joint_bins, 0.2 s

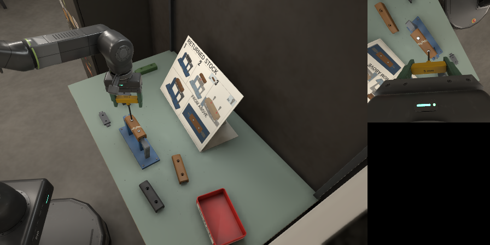R joints -38 30 70 0 80 133, 505 269 236, 0 0 -100, -100 8 0, 75. Torso joints 394. Base. Camera 640 -331 865, 7 62 -78, 100 -8 2

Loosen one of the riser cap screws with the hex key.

128 129 130 128 126 125 152 128 128 128 128
